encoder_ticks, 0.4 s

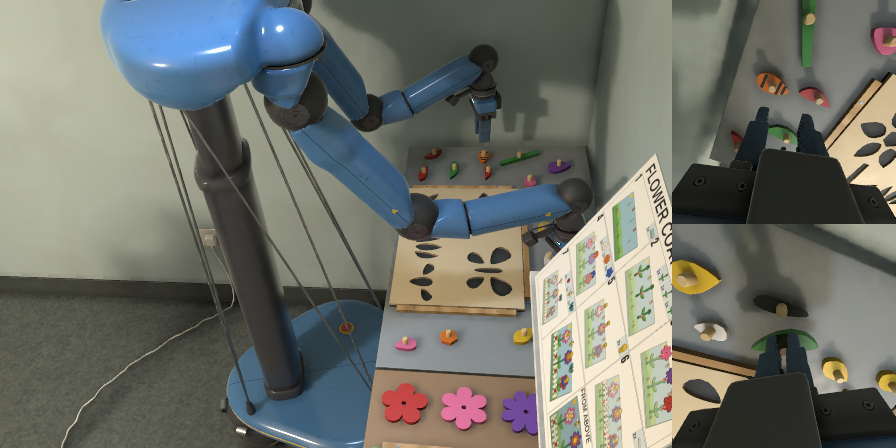R joints 4 27 71 0 -98 -19, 595 -252 45, 0 0 -100, 26 -97 0, 11. L joints 4 19 93 0 -112 -4, 540 250 101, 0 0 -100, 0 -100 0, 34. Torso joints 665. Base. Camera 133 -1282 1185, -1 76 -65, 99 -9 -13
2093,2352,2858,2047,934,1833,11,2097,2264,3111,2048,770,2000,34,665,0,0,2048

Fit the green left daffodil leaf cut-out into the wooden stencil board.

2012,2276,3024,2051,841,2068,0,2097,2264,3112,2048,770,1999,34,665,0,0,2048
